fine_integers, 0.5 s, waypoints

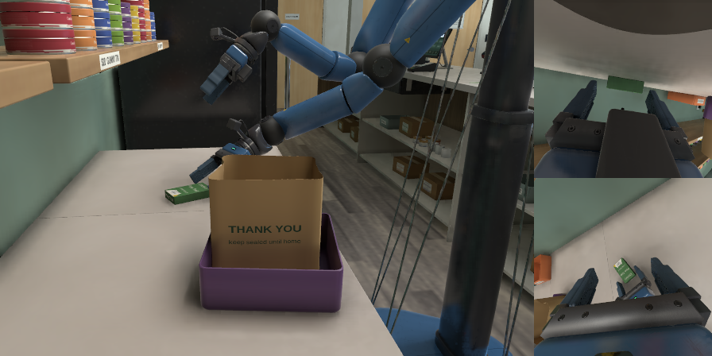R 675 1 233, 66 24 -71, -4 -93 -36, 94. L 693 82 29, 79 40 -47, -45 89 0, 90. Camera 671 1086 374, -12 -94 -32, -99 13 0
67509,138,23261,-26255,2388,-9870,9400,69280,8198,2897,-4763,20148,2898,8977

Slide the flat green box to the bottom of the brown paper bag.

67490,140,23277,-26244,2387,-9865,9400,69875,8438,1929,-4765,20170,2882,8977
